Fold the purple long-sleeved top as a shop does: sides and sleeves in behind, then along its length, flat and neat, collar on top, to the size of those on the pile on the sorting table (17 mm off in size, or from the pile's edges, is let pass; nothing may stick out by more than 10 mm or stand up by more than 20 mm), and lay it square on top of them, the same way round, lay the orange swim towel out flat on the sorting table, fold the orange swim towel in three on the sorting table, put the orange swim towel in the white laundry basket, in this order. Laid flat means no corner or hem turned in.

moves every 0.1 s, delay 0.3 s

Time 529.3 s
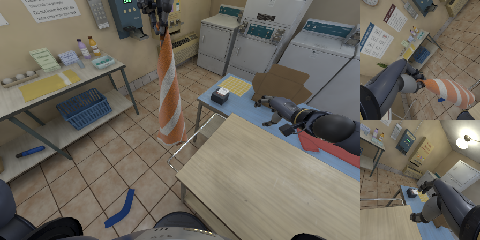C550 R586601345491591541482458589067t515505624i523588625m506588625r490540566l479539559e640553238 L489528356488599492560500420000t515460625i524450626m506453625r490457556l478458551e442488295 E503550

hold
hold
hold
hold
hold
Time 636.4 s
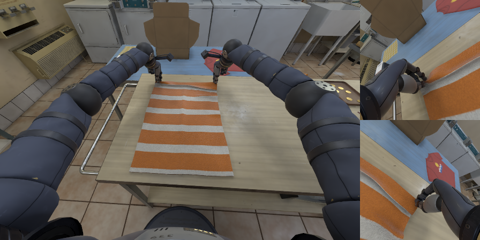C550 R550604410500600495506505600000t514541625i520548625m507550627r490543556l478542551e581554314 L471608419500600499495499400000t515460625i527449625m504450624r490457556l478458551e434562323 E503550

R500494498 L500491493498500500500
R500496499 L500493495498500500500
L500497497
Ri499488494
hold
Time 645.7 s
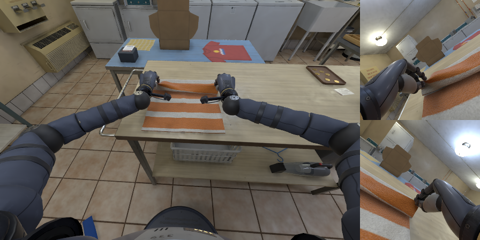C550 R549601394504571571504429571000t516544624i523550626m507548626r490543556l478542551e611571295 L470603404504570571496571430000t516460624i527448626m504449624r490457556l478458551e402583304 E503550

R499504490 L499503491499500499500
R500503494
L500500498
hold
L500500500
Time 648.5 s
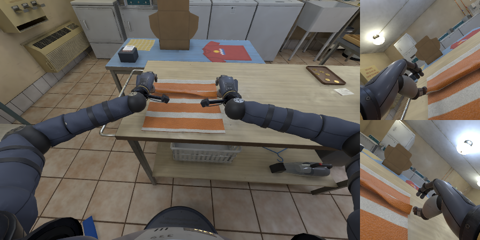C550 R548597382504575566504434575030t515524624i524569625m506570625r490540566l479539560e615569292 L469598392504575566495566425030t515476625i524431625m506431625r490460566l479461560e396580301 E503550

R497496479487500501500e505484499 L498493473486500501500
R497496480487499501500 L498495474486500501500
R497497481487499500500 L498496475486500501500
R498497486489500500500 L498498480489500501500
R499499491492500500500 L499498486492500500500
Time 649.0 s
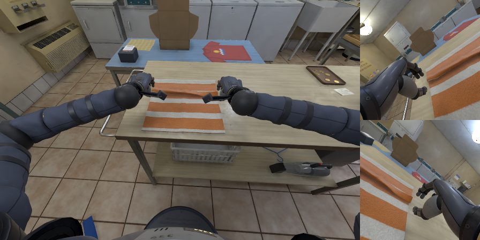C550 R547593369503588548505452588030t515524624i524569625m506570625r490540566l479539560e618561290 L468594376502588548495548412030t515476625i524431625m506431625r490460566l479461560e391573300 E503550

R499500496 L500500493495501500500
R500500499498500500500 L500500498
hold
hold
R493499511497500500500t500497500i500504500m500503500 L503499510497499500500t500503500i500497500m500497500
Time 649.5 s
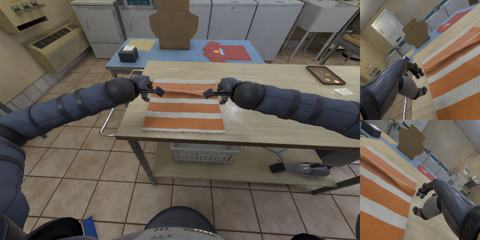C550 R546593363502594535505465594030t515524624i524569625m506570625r490540566l479539560e619558291 L468593367502594534494534406030t515476625i524431625m506431625r490460566l479461560e390569299 E503550

R485499522493501501500t500488500i500512500m500512500 L506499521492499501500t500511500i500488500m500488500
R478500532488501501500t500481500i500519500m500519500 L509500532488500501500t500519500i500480500m500481500e523491522
R476501537485500501500 L510501538485500501500i500484500m500484500e527489524
R476500538485500501500 L510500537484500500500e532488525
R478500535485500501500 L509500534484500500500e533488523
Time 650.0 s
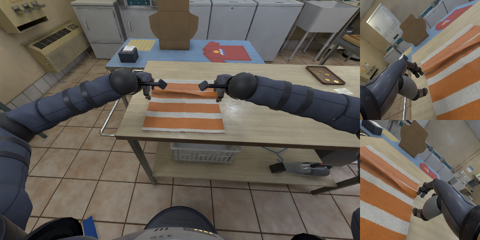C550 R542593369502596527506473596045t515517625i524577625m506577625r490540566l479539560e614557295 L469593373501596527494527404044t515482625i524423625m506423625r490460566l479461560e393569303 E503550

R481500531485500501500 L508501530485500501500
R485502528485500501500 L507502528485499501500
R489503525485500501500 L505502525485499501500
R492504521485501501500 L504504522485500501500
R495507518487501501500 L503508518488500501500
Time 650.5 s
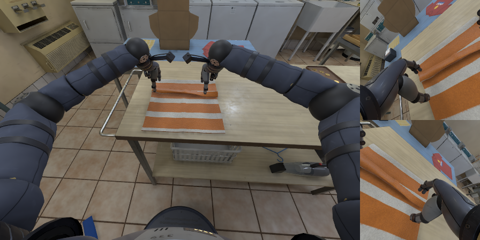C550 R530594386500600498506502600069t515504624i524589625m506589625r490540566l479539560e593553309 L474594390499600497494497400069t515495625i524411625m506411625r490460566l479461560e410562315 E503550

R498512514491500501500 L502513515491500500500
R500522509496500500500 L501522510
R501530505 L500529505499499500500
R501527501 L499527500
R500518499 L500517499
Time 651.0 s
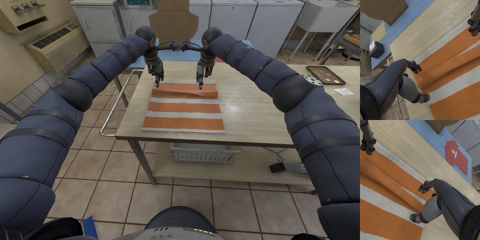C550 R527598395498597475506525597069t515504624i524589625m506589625r490540566l479539560e573552316 L476598399499597474494474404070t515496625i524411625m506411625r490460566l479461560e429558322 E503550

R500508498500500500500e502500500 L500508498
Re501497500 L500502499
hold
R500500500
R501500500
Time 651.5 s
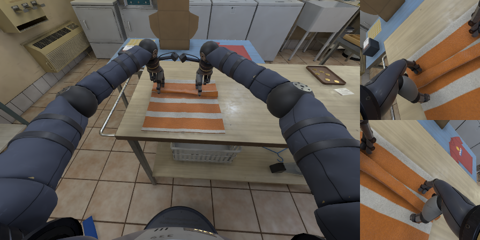C550 R527608395499597474506526596069t515504624i524589625m506589625r490540566l479539560e571557316 L476608399499597474495474404070t515496625i524411625m506411625r490460566l479461560e431563322 E503550

R504500499 L500502499500501500500
R509500498 L500503497
R513501497 L500502494
R516501495 L499500492
R515501494 L499500490
R513500493 L499500489
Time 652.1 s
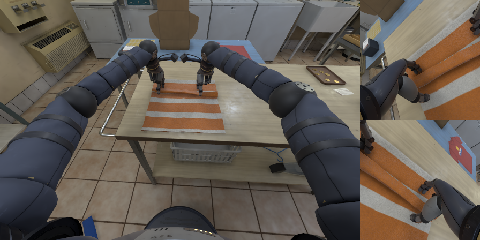C550 R529608395499597474506526596069t515504624i524589625m506589625r490540566l479539560e573556316 L476609399499597474494474404070t515496625i524411625m506411625r490460566l479461560e430564321 E503550

R511500492 L499499490e490499498
R510500490 L499499490
R508500487 L500498491
R506499485 L500497491
R503498484 L499496491
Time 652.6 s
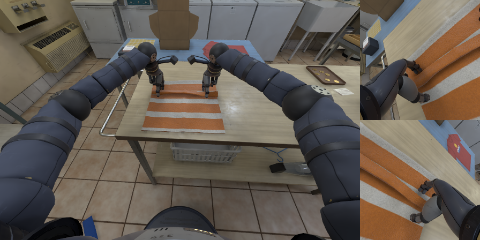C550 R536609391499597475506525597069t515504624i524589625m507589625r490540566l479539560e582557314 L476609394498597474494474403070t515496625i524411625m506411625r490460566l479461560e425565320 E503550

R501496485 L499495491
R499495488 L500496493
R499496492 L500497496
L500498498
R500499499
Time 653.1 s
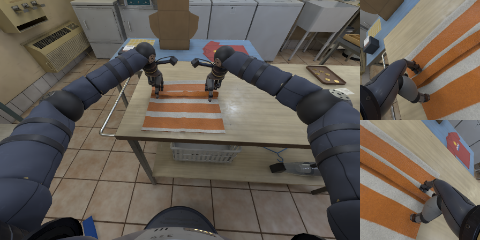C550 R538608384499597475506525597069t515504624i524589625m507589625r490540566l479539560e590558311 L475607389498597474494474404070t515496625i524411625m506411625r490460566l479461560e420565319 E503550

hold
hold
hold
hold
R502495493502500500500 L499498504
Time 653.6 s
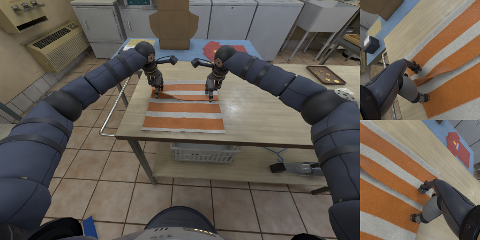C550 R538607382499597474506526596069t515504624i524589625m506589625r490540566l479539560e592558310 L475606388499597474494474404070t515496625i524411625m506411625r490460566l479461560e420564319 E503550

R503490484503500500500 L498496508
R506486475505500500500e526492487 L497495512
R507486469506499500500 L497496515
R507489466507499500500 L496499517
R506494466507500500500 L494503518
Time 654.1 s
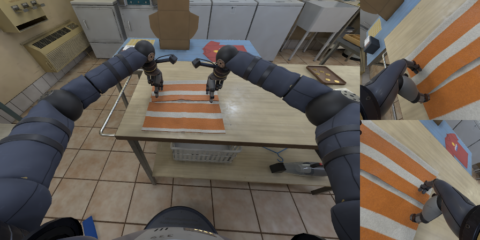C550 R539605379499597477506523597069t515504624i524589625m507589625r490540566l479539560e595557308 L475606390499597474494474404070t515496625i524411625m506411625r490460566l479461560e421564319 E503550

R506498465508500500500 L495506515
R506500465509500499500 L497508510
R505500471508500499500 L500509504
R503499480506500500500 L500509502
R501500490
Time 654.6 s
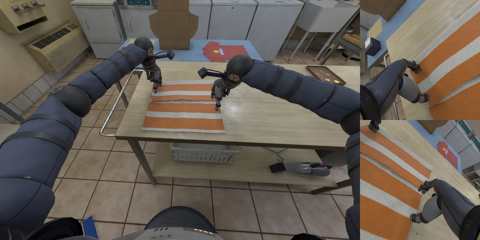C550 R542600362499600491505509599069t515504624i524589625m506589625r490540566l479539560e610556298 L472606399499596474494474404070t515496625i524411625m506411625r490460566l479461560e427562321 E503550

hold
hold
R500500500
hold
hold
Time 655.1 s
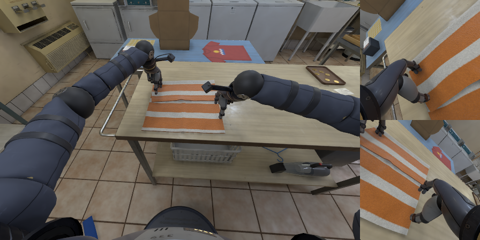C550 R544600353499600500506500600069t515504624i524589625m506589625r490540566l479539560e616558293 L472609400499597474494474404069t515496625i524411625m506411625r490460566l479461560e428563321 E503550

L500501502i500499500
L500501505
L500500507
L501501508
L500501508m500498501
L500500507
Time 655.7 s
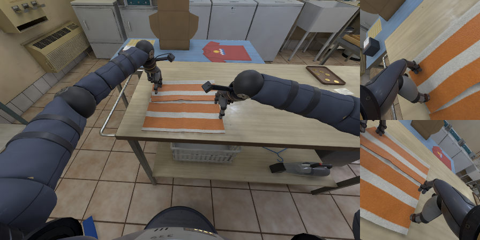C550 R544600353500600500506500600069t515504624i524589625m506589625r490540566l479539560e616558293 L472609401498597474494474404069t515496625i524411625m506411625r490460566l479461560e429563322 E503550

L500500507
L500501507
Li500498500
Lm499498500
hold
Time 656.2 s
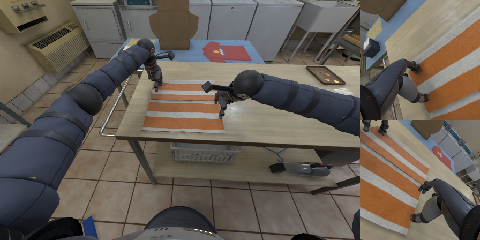C550 R544600353500600500506500600069t515504624i524589625m506589625r490540566l479539560e616558293 L472609405499597474494474404069t515496625i524411625m506411626r490460566l479461560e435562323 E503550

hold
R500500498t500508500i500491500m500492500 L500491501t500493500i500508500m500508500
R500501495t500512500i500487500m500488500 L500482500t500489500i500511500m500512500
R500501492501500500500t500512500i500488500m500488500 L500480493502500500500t500490500i500511500m500512500
R500501490t500511500i500488500m500488500 L498483483504500500500t500490500i500512500m500513500
R499501489501500499500t500510500i500488500m500488500e503497497 L495487471505500500500t500491500i500512500m500513500e454504489
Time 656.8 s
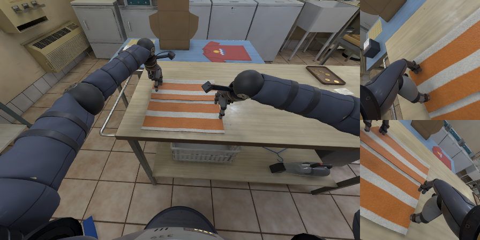C550 R544600353500600500506500600066t515506625i524587625m506588625r490540566l479539560e616558293 L472608406498597474494474404067t515494625i524412626m506412626r490460566l479461560e436561323 E503550

R499502490501500499500t500509500i500495500m500493500 L494491462506500500500t500491500i500511500m500506500
R500503491t500503500i500495500m500495500 L494495457505500499500t500491500i500506500m500505500
R500504491501500500500t500504500m500497500 L495497455505500499500t500497499i500502499m500504499
R500504491i500499500m500499500 L496499456505500500500t501489497i499507498m500508497r500499498l500500498
R500504491501500500500t501511497i499495499m500495498r500500498l500500498 L496500458504500500500t500497499i500502500m500502499r500499500l500501500
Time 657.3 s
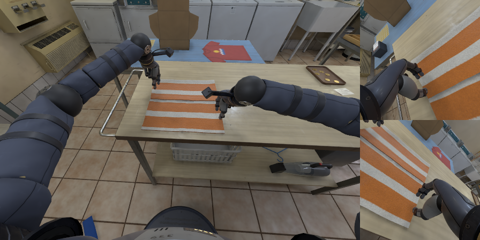C550 R544601348500600502505498600029t515523625i524568625m506568625r490540566l479539560e618557291 L471600395498598482494482402032t515478625i524432626m506432626r490460566l479461560e419561319 E503550

R500504493t500504499i500498499m500498499r500500499l500500499 L496502459504501499500t501490498i500504499m500503499r500500498l500500499
R500504493t499500500i501500500m500500501l500501500 L496503459504501499500t501486496i499506498m500505498r500500497l500500497
R500505493t499496501i501502500m500502501r500500501l500500501 L496504459504500500500t500503501i500497500m500497501r500500501l500500501e476502482
R499506494i500502501 L497504460504500500500i501495502r500500502
R499507494 L497505463504500500500i501494502r500500502l500500502
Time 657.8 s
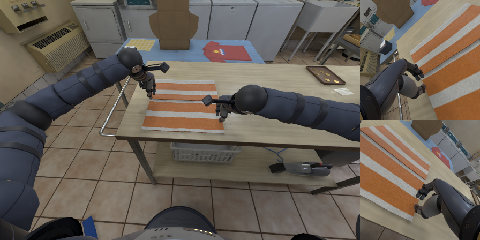C550 R544603344500600503505497600016t516532623i523563625m506563624r490540565l479539559e619559290 L468600373499600492494492400016t515469623i523437625m506437624r490459565l479461559e400566309 E503550

R500508495 L498507465504500500500r500500501
R500509495 L498512469503500500500
R499509495 L498516474502500500500
R499507496 L499518481
R500505498 L500517488
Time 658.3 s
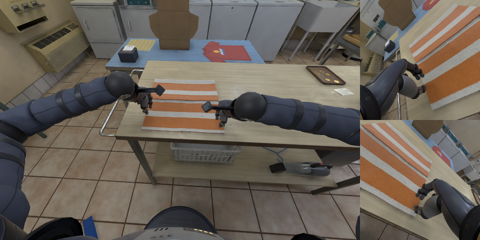C550 R543606341500600503505497600022t515528624i524566626m506565625r490540566l479539560e620560289 L467602355499600500494500400021t515471624i524435625m506435625r490460566l478461560e390568300 E503550

L500511494
R500501500
hold
hold
R501505500501501500500 L499504500500500499500
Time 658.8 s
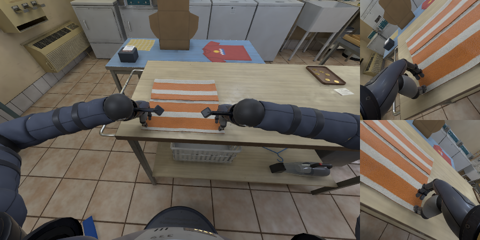C550 R543610339500600503505497600022t515528624i524566626m506565625r490540566l479539560e620562288 L466610344499600503494503400022t515471624i524435625m506434625r490460566l478461559e387572295 E503550

R502509500 L499507500
R502507499 L499506499
hold
L500500500
hold
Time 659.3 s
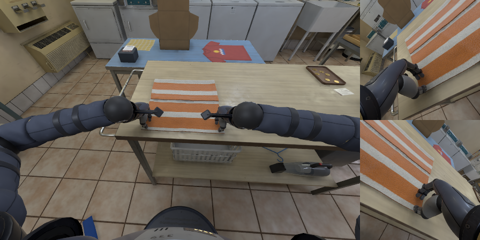C550 R544612339500600504506496600022t515528624i524566626m506565625r490540566l479539560e620563288 L466612344500600503494503400022t515471624i524435625m506434625r490460566l478461559e386572295 E503550

R500500500
R500501500 L500502500
R500502500 L500503500
R500503500 L500504500
R500504500 L500505500
R500504500 L500506500
R500505500t500500501i500499500 Lm501500500
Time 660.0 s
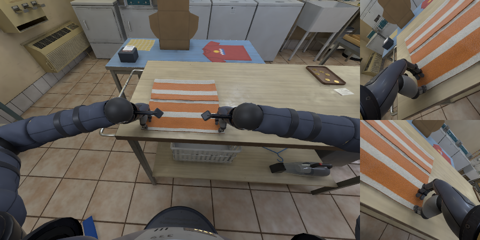C550 R544613339500600504506496600022t515528624i524566626m506565625r490540566l479539560e620564288 L466613344500600503494503400022t515471624i524435625m506434625r490460566l478461559e386573294 E503550

Lt499501501
R500504501t500499501
hold
hold
Ri500499499 Lm500500501
hold
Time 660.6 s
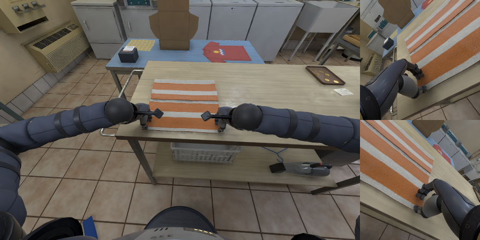C550 R544613339500600504506496600021t515529625i524565626m506565625r490540566l479539560e620564288 L466613344501600504494504400022t515471624i524435625m507435625r490460566l478461559e386573295 E503550

Rt501504500i500495500m500496501 Lt500496500i500504500m499504500
Rt500505500i500497501 L500505500t500495500i500505500m500506500
Rt500506500i500496500m500495500 Li500505500
R500504501t500506500i500494500m500494500 Lt500494500i500505500m500506500
Rt500506500i500494500m500494500 Lt500494500i500505500m500506500
Rt500507500i500494500m500494500 L499505501t500493500i500506500m500506500
Rt500503499i500492499m500493499 Lt500498499i500506499m500507499
Ri499491499m500493499 Li500507499m500507499
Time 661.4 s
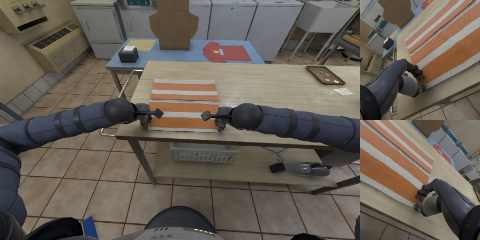C550 R544613339500600504506496600012t515533625i524561626m507560626r490540566l479539560e620564288 L466613344501600504494504400014t515468625i524440626m507440626r490460566l478461559e386573295 E503550

Ri499496498m500493499 Li500506499m499507499
R500504500i499498499m500494500 Li500505500m499506500
Rt501511497i498492497m499497498 Li499505499m499505499
Rt502522493i497487496m498493495r500500497l500501498 Lt501497500i499502500m500502499
Rt504531488i496482494m498488492l501500497 Lt502486496i498504498m499506496r500500499l501500499
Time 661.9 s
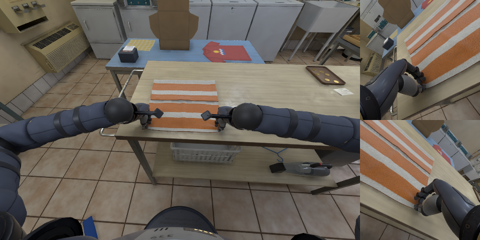C550 R544613339500600505506495600006t514532625i525555627m507552626r490540566l479539560e620564288 L466613344501600504494504400004t515467625i524448625m507448626r490460566l478461559e386573295 E503550

R500504500t503525488i496486494m499489493r500500497l501500497 Lt503476492i497508496m499510494r500500497l501500497
Rt503521490r500500497l501501498 Lt504471487i496512494m498514492
Rr500500497l501500498 L500504500t503477489r500500497l501500497
R501504500i500485493r500500497l500500498 Lr500500497l501500498
Rr500500497l500500498 L499505500i502513494r500500497l500500498
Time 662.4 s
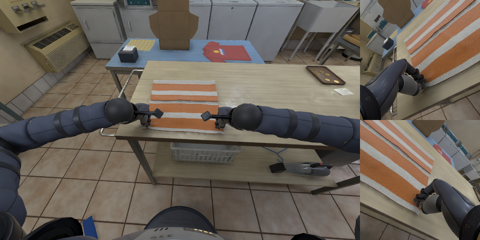C550 R544613339500600504506496600000t516545622i524548625m506547624r490540564l479539557e620564288 L466613344500600504494504400000t515462624i523453624m506453624r490460566l479461559e386573295 E503550

Rl500500498 Lr500500497l500500498
R502505500r500501497l500501498 L499505500r500500497l500500498
Rl500501498 Lt504476489l500499498
L499506500r500499498l500499498
Rr499501499l500501499
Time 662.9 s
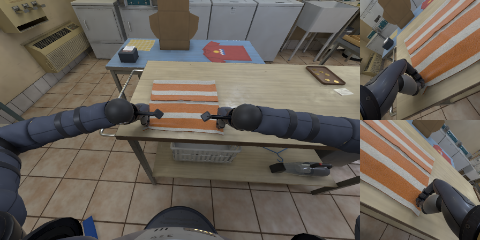C550 R543613339500600505506495600000t514545622i518552626m505547623r490540559l479540554e620564288 L466613344501600504494504400000t515459623i517451624m506457622r490460560l479461554e386573295 E503550

Rl500501499 L499505500r499499498l500499499
Rr500502499 Lr499499499
Ll500499499
Lr500499499l500499499
Lr500499499
Lr500498499
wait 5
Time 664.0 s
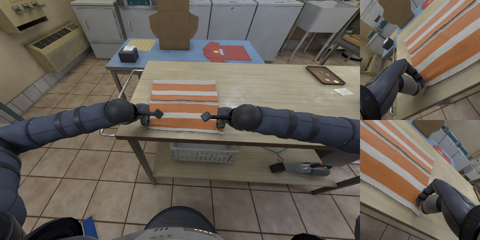C550 R543613339500600505506495600000t514545622i518552625m505547623r490543556l478542551e620564288 L466613344501600504494504400000t515459623i518451625m506457623r490457556l478458551e386573295 E503550

R502501501 L499501501
R502496502498500499500 L499496502
R502490504 L500490504
R501484505498500500500 L500485505499500501500
R501482506r499501500 L500482505
R501483507499500500500 L500483506499500500500
R501484508498500500500 L501484508498500500500
R500484509 L501485509498500500500i502512494m499505495
